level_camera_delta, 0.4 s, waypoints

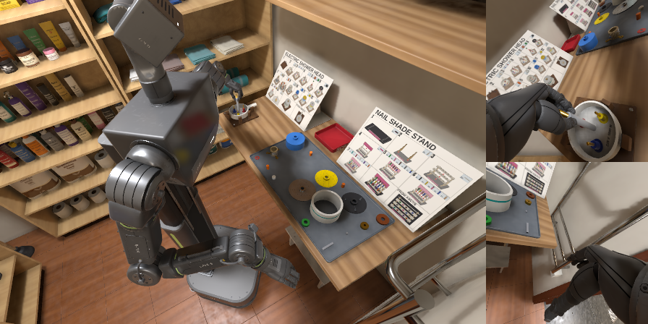R 26 786 222, 0 100 0, 96 0 -27, 81, tips 13 -10 103, 18 89 104, 3 90 105, -11 90 102, -24 88 86. L -126 798 1180, 0 100 0, -98 0 19, 5, tips 13 -30 105, 20 -48 105, 5 -49 105, -9 -35 47, -18 -35 43. Base. Camera 925, -8 75 65, 99 11 0

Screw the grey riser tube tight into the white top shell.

R501500500t500500500 L500499499500500500503t500501500i500499500m500498500r500501501l501501501 B500501499
